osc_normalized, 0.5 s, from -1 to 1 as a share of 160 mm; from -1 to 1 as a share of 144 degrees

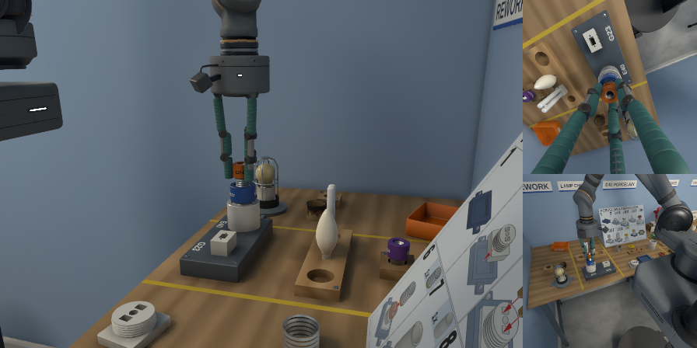R 456 240 138, -1 -1 -100, -95 -31 1, 32. Camera 687 -436 326, -27 93 -26, 96 27 -2

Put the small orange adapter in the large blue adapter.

[-0.001, 0.002, 0.000, -0.004, -0.003, -0.410, 0.54]
